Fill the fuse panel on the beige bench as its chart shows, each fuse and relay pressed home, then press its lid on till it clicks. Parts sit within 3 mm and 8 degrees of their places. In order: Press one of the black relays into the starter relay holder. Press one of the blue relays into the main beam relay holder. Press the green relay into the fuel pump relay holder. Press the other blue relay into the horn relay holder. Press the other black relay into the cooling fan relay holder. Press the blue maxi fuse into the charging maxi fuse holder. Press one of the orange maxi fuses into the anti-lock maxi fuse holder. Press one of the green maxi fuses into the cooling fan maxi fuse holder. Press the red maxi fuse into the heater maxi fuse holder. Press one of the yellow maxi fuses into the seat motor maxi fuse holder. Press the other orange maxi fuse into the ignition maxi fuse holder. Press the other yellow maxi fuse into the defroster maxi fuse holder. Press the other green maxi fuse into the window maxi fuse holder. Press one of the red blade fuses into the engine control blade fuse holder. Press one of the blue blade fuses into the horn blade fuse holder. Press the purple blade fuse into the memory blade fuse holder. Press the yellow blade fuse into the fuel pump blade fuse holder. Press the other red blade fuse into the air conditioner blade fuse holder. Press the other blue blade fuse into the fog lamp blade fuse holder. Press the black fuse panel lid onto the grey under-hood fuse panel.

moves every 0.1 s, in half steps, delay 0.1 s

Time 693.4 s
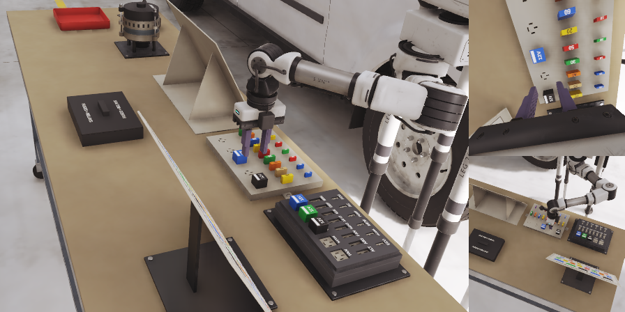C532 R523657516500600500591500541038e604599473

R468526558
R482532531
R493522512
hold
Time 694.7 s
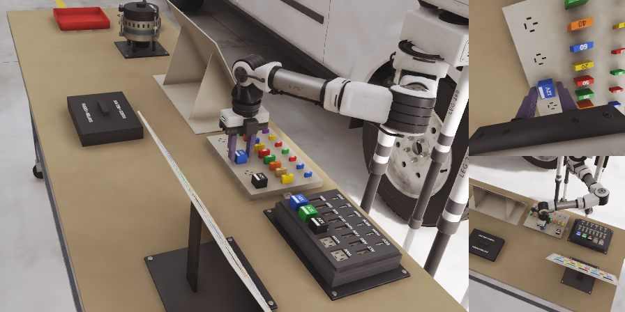C532 R519669524500600500591500541038e595604475

R500500500500500500462
hold
hold
hold
hold
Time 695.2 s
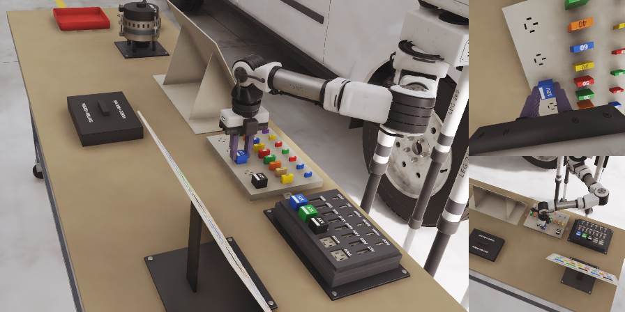C532 R519669524500600500591500541027e595604475

hold
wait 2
R500476500
R502450496
R511430479
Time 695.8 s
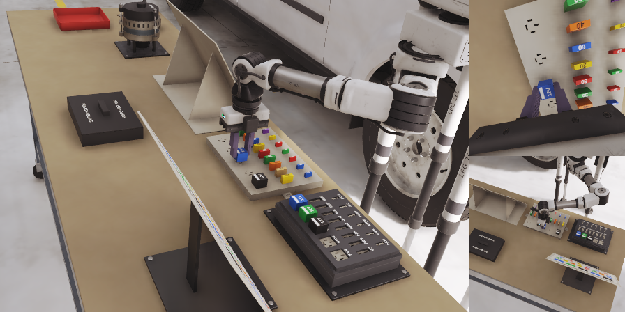C532 R519662523500600500591500541027e596601475

R523428456
R535446433
R545470415
R550486404
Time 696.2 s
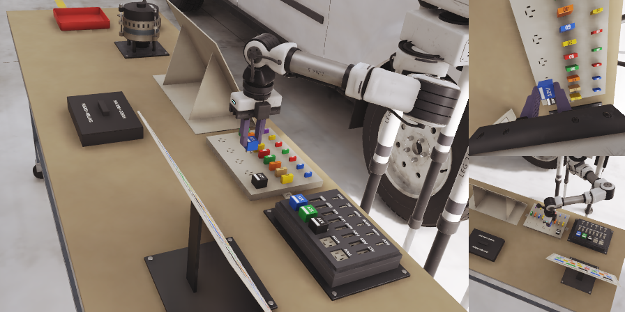C532 R526652510500600500591500541027e609597472

R551496403
R553500404
R550500404
R550500404
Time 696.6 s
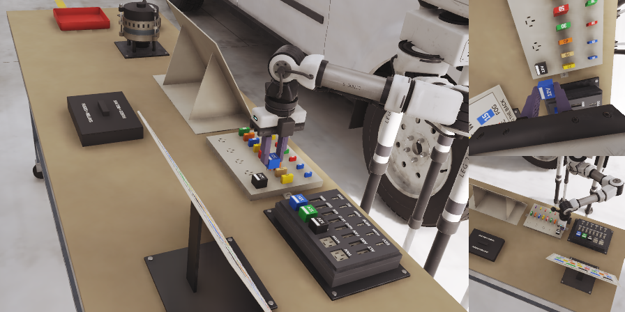C532 R537651489500600500591500541027e626600469

R551500403
R551500403
R550500404
R550500404
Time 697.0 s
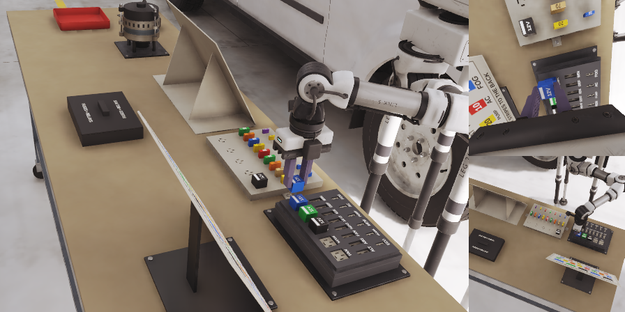C532 R549651465500600500591500541027e639602469

R550502404
R549506406
R546514413
R532526440
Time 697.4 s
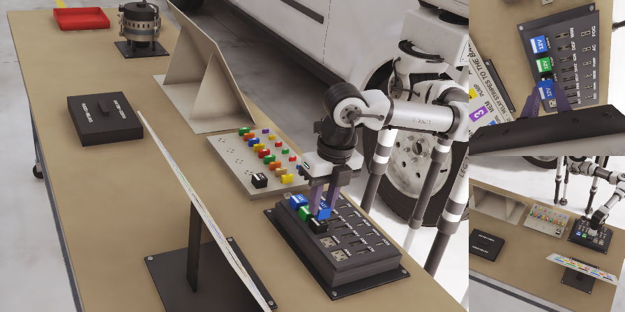C532 R560653446500600500591500541027e647605470

R516532470
R506522489
hold
hold
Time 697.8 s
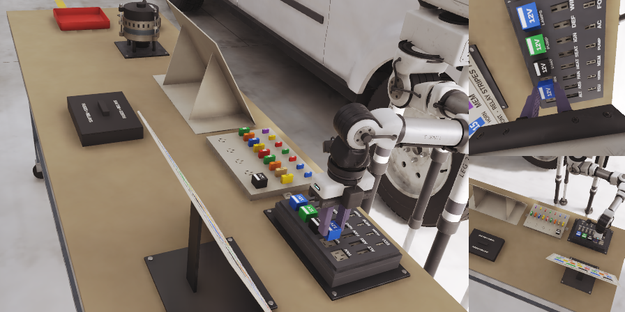C532 R561657443500600500591500541027e648608469

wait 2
R500504500
R500508500
R500512500
R499514502
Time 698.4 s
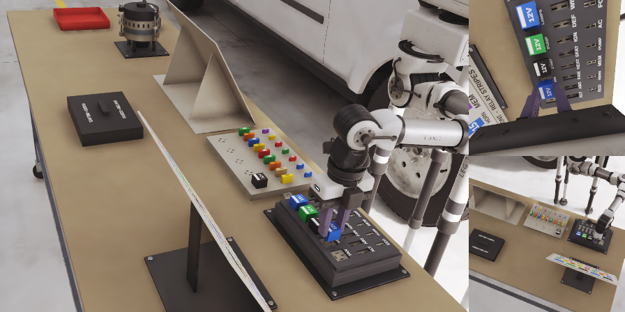C532 R561658443500600500591500541027e648608469

R499518502
R500522500
R500524500
R500528500
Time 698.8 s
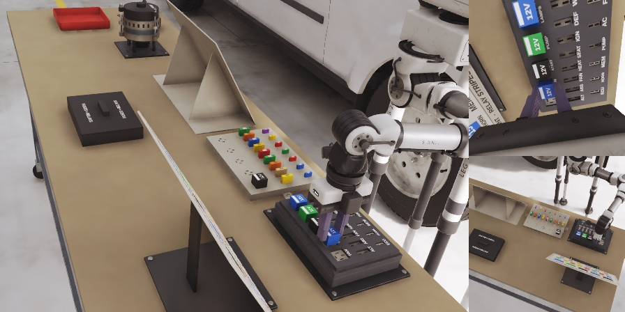C532 R561661443500600499591500541027e648609469

hold
hold
R499510502
R499502502503500499510
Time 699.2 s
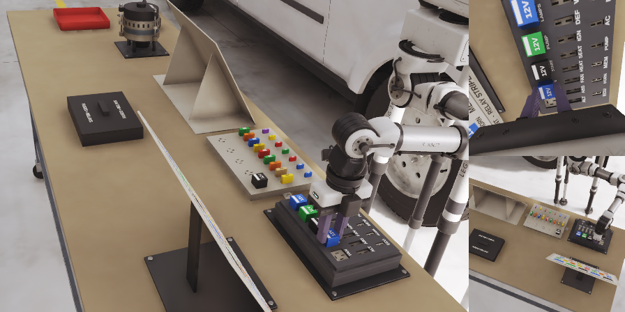C532 R561662443500600499591500541027e648610469

R499500502503500499508
hold
R499500502500500500500
hold
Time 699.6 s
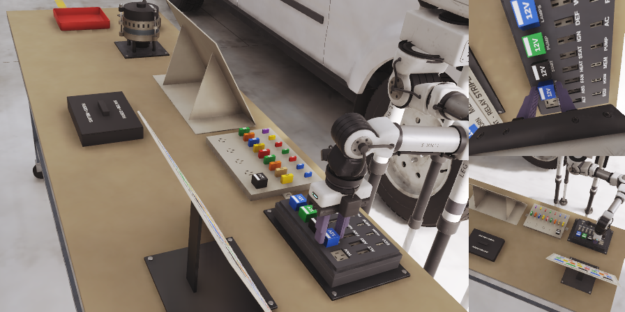C532 R561662443500600500591500541035e648610469

hold
R498480504
R493464512500500500503
R474472545
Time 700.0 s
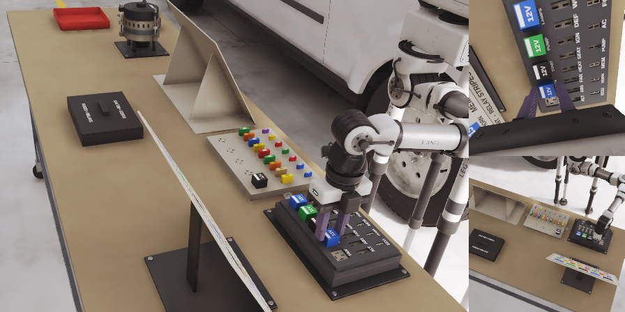C532 R560657446500600500591500541035e648608469

R456490576
R447498592
R446500598
R446500598
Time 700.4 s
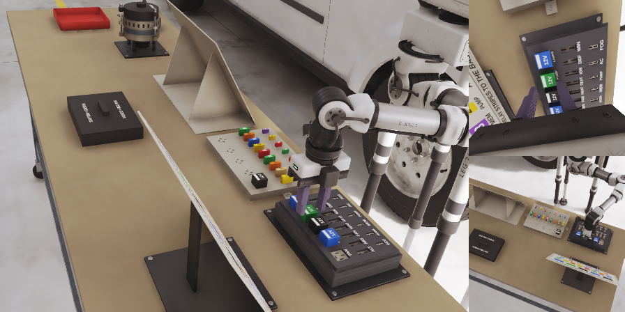C532 R550657463500600500591500541038e640605468

R445500596
R445500596
R447502596
R448508595
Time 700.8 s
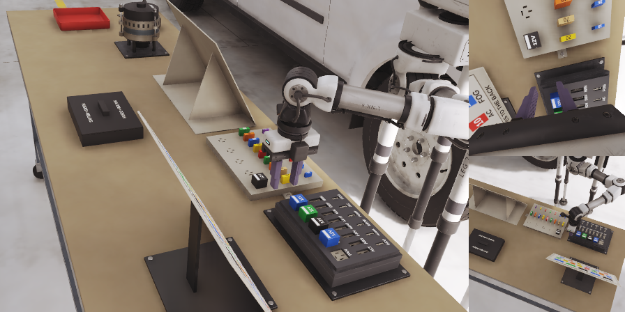C532 R538657485500600500591500541038e627603468

R452516588
R466526561
R480532534
R490522515
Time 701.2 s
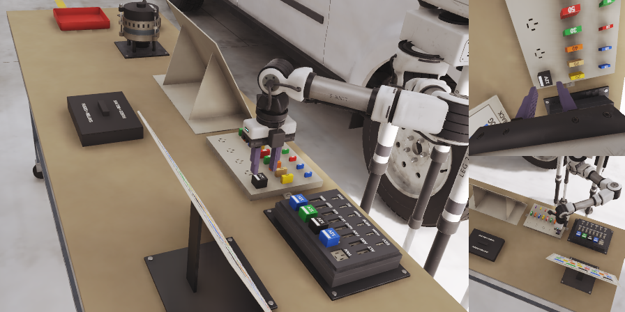C532 R530663499500600500591500541038e616604469

hold
R500500500
hold
R501502498
R501514498
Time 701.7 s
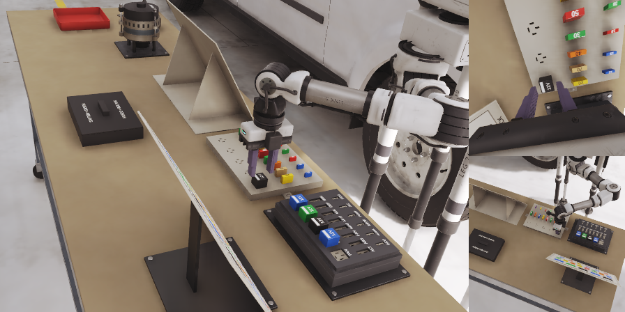C532 R530663499500600500591500541038e616605469

R501528498
R498528499
R500520500
R500510500
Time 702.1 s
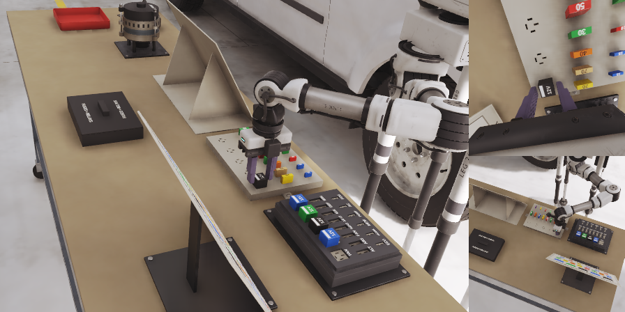C532 R530668499500600500591500541038e616607468

hold
hold
R500500500500500500462
hold
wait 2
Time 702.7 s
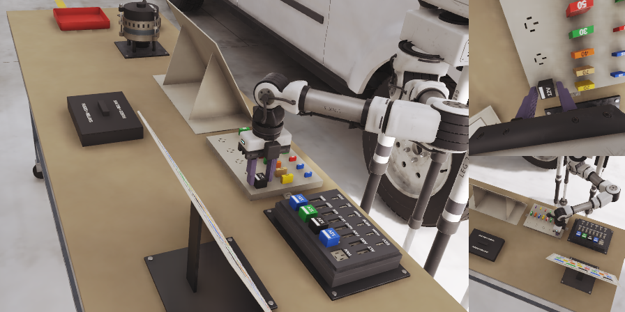C532 R530669499500600500591500541028e616607468

hold
hold
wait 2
R500478500
R501454498
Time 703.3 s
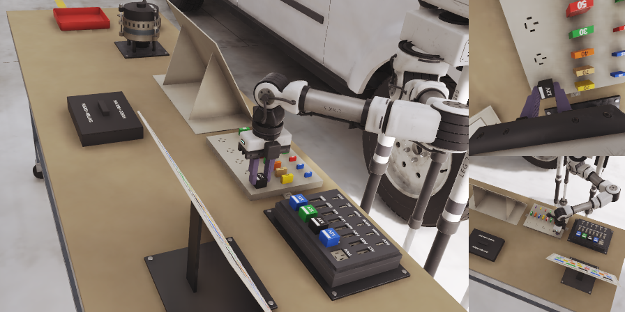C532 R530667499500600500591500541027e616606468

R508434484
R519428465
R533442441
R544464421
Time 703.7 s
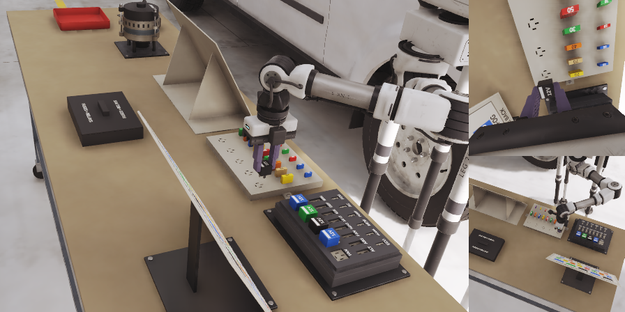C532 R533654494500600500591500541027e622601469

R549484411
R550496409
R550500409
R550500409
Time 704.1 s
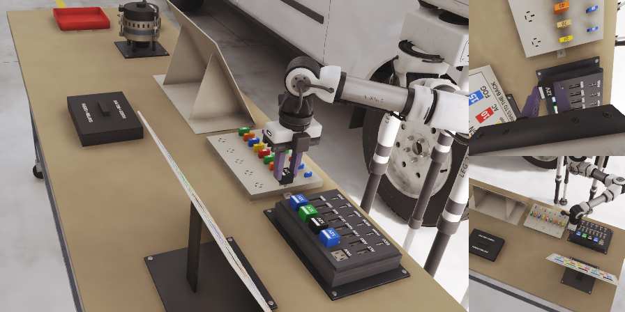C532 R543651474500600501591500541027e635602469

R550500409
R550500409
R550500409
R549502411
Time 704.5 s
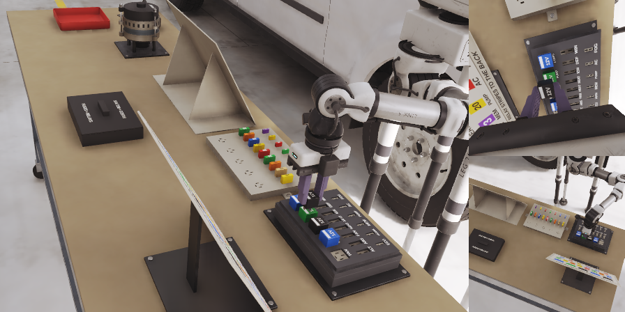C532 R556651452500600500591500541027e644604469

R547506414
R542514420
R529524445
R515532472
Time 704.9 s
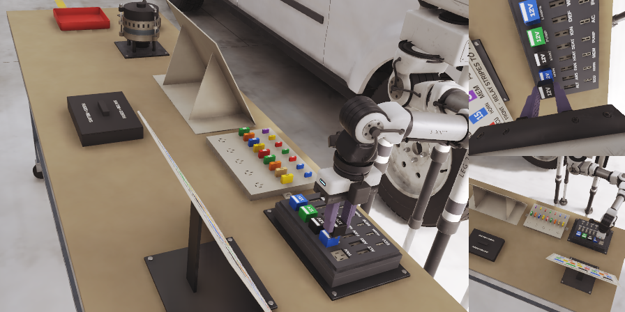C532 R564653436500600501591500541027e648607469

R506522489
hold
R499500502
hold
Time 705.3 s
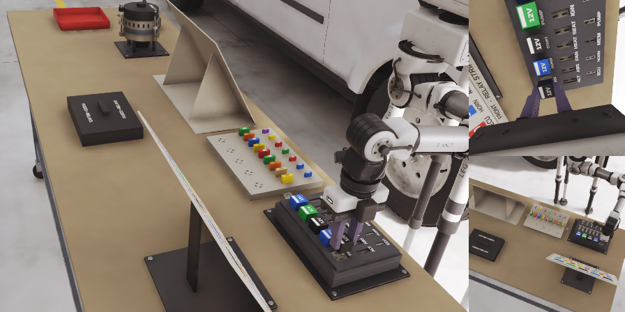C532 R565657434500600500591500541027e648608469

hold
R500504500
R501508498
R501512498
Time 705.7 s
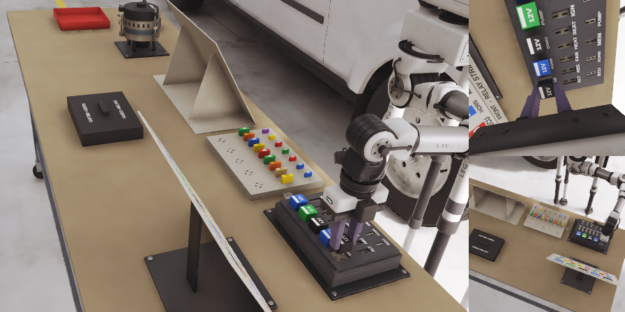C532 R565658434500600500591500541027e649609469

R500514500
R500518500
R500520500
R499522502
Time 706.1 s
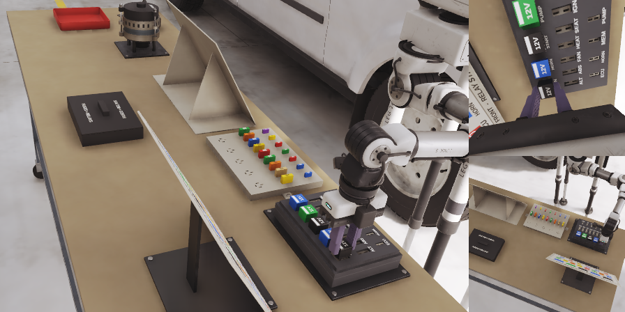C532 R565660434500600500591500541027e649610469

R500526500
R500524500
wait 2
R499508502
R499502502501500498510
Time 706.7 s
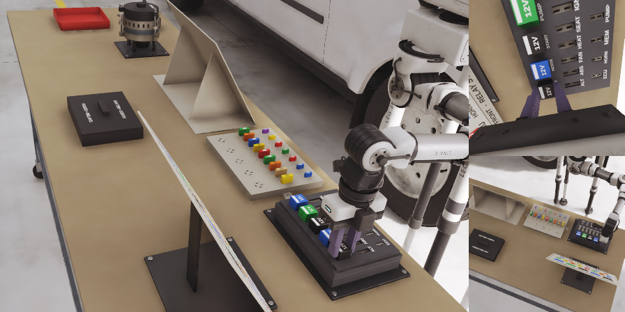C532 R565662434500600500591500541027e649611469

R499500502500500500508
hold
hold
hold
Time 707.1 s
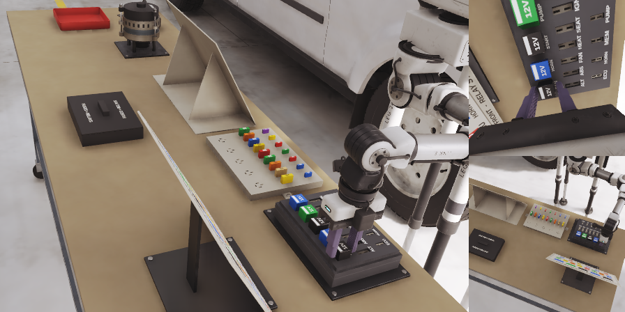C532 R565662434500600500591500541035e649611469

hold
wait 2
R499480502
R496464512500498500500
R485472546500484500500
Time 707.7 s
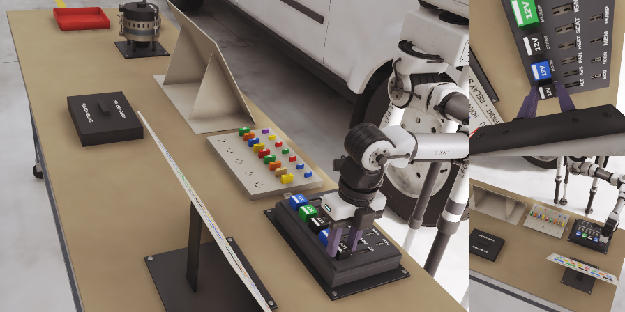C532 R565659434500600500591500541035e649609469

R474490579501470498483
R469498594501464498500
R466500600500462500500
R465500601502462501500
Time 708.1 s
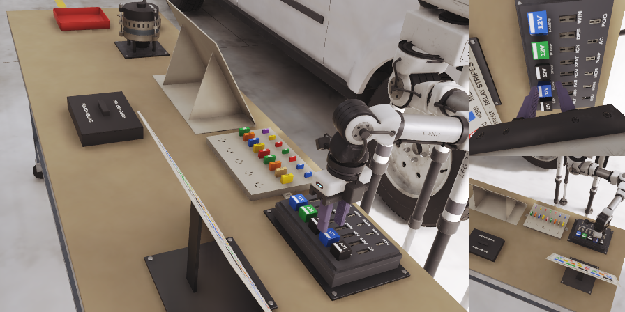C532 R559657451501600500580500560031e648605470

R466500600502464501500
R469500599500462500500
R468500600500462500500
R466500600500462500500
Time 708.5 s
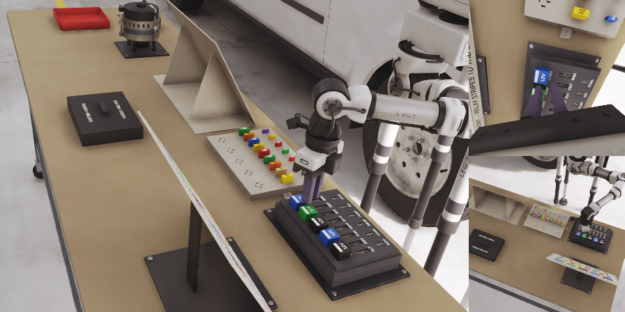C532 R552657474500600499560500580018e642601470

R466502600502462501500
R468502600502462501500
R468500600502462501500
R466498600500464500500
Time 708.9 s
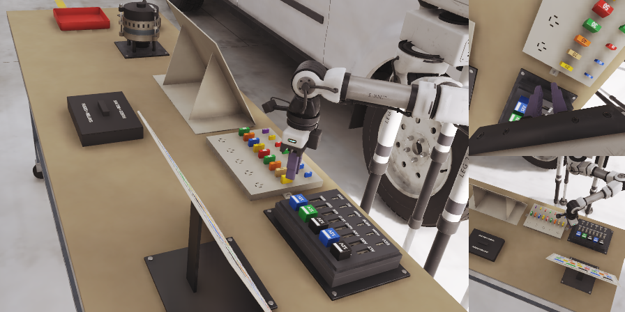C532 R544657498500600500531500595018e631595470

R466500600500464500500e427496505
R466500600500462500500e422514502
R466500600502462501500
R468500600502462501500e415502516
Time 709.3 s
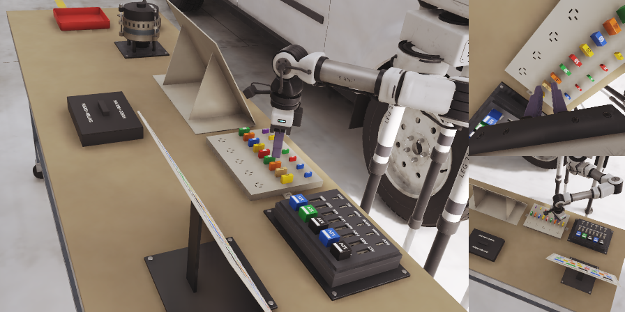C532 R536657520500600500504500600018e614594472

R469502599500462500500e411512519
R469512594500462500500e412508526
R471522586500462500500e422494532
R480530560502462501500
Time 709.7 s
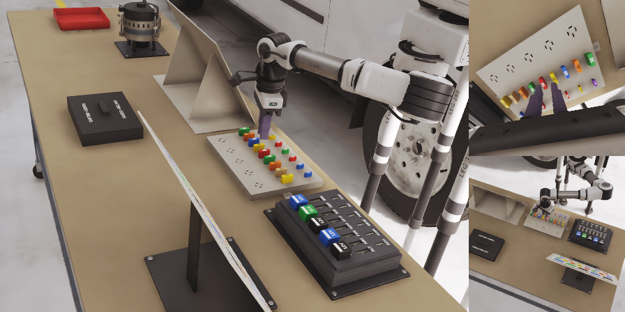C532 R530659541501600499475501597018e595595478

R489532530502466501500
R497522510500478500500
R499508502
hold
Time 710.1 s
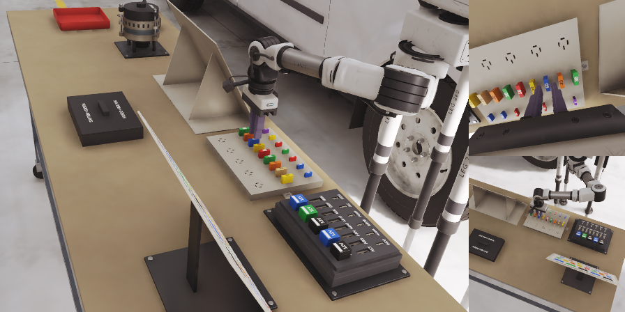C532 R529664545501600500459500591018e591595480

hold
R500512500
R499526502
R499526502
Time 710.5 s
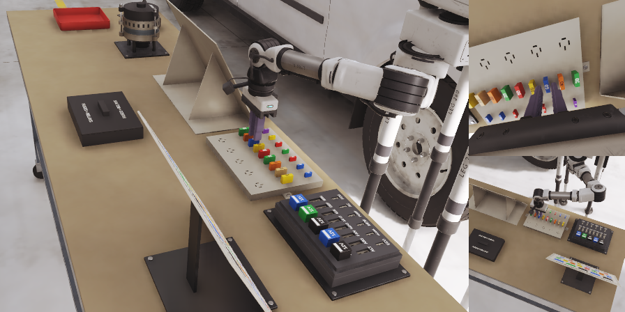C532 R528667545501600500459500591018e590596479

R500518500
R500510500
hold
hold
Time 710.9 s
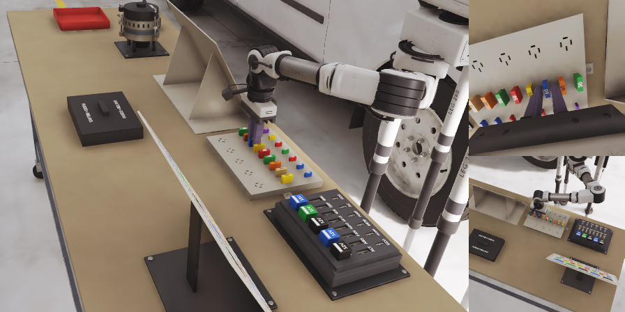C532 R528669545500600500459500591018e590597479

R500500500500500500482
hold
hold
hold
hold
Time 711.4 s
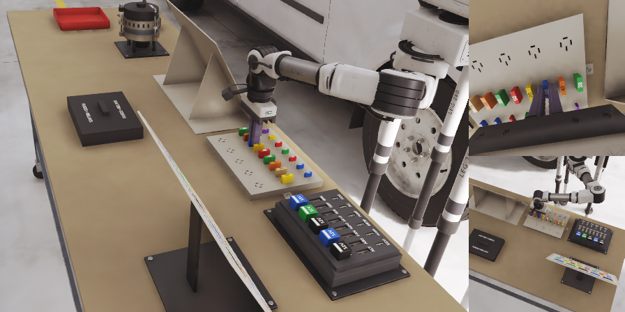C532 R528669545500600500459500591008e590597479

hold
R500476500
R502452496
R509434482e528480494
R516428465e538506479
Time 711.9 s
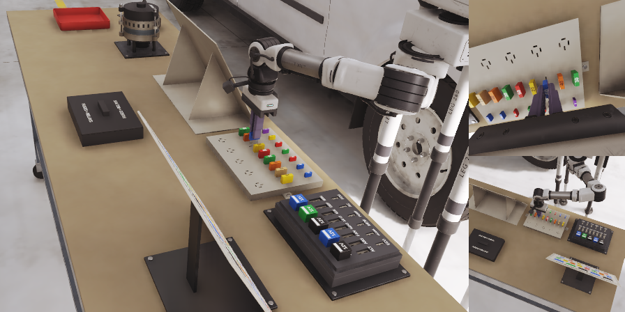C532 R529660544500600500459500591008e593594479

R527442440e557518469
R536466418
R541484409
R544492408500500500500
